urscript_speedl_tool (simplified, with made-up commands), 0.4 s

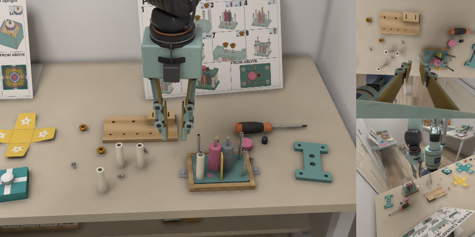R -11 715 840, 1 100 0, 100 -1 -5, 31. Base. Camera 869, 0 63 77, 100 0 0

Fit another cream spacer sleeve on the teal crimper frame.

speedl(in_tool([0.059, -0.175, 0.061, -0.01, 0.00, -0.46]), a=5)
rq_move(210)
set_base([0.000, 0.000, 0.000])
